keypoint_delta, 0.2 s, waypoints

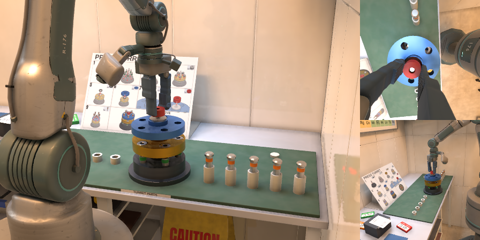R -77 353 1070, 1 100 0, -64 0 -77, 36. Base. Camera 556, 0 34 94, 100 1 0

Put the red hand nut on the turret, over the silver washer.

R495500506507501476491501529 B500500500
